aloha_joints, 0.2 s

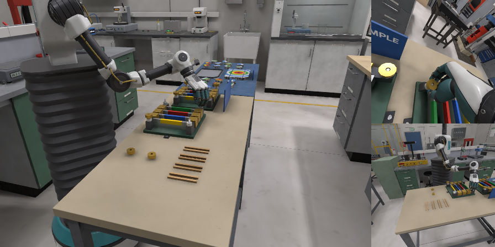R joints 23 4 80 -30 -87 65, 512 -357 931, 0 0 -100, 36 -93 0, 22, tips 12 30 124, 22 67 125, 5 66 125, -12 61 121, -27 63 109. Torso joints 459. Base. Camera -121 -1361 1381, 43 79 -43, 87 -49 -1
[0.394, 0.076, 1.393, -0.521, -1.519, 1.135, 0.23, 0.012, 0.030, 0.124, 0.022, 0.067, 0.125, 0.005, 0.066, 0.125, -0.012, 0.061, 0.121, -0.027, 0.063, 0.109, 0.459, 0.000, 0.000, 0.000]

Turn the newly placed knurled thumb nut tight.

[0.415, 0.066, 1.356, -0.556, -1.549, 1.196, 0.07, 0.022, 0.055, 0.115, 0.020, 0.050, 0.120, 0.004, 0.057, 0.122, -0.012, 0.061, 0.121, -0.027, 0.063, 0.109, 0.459, 0.000, 0.000, 0.000]
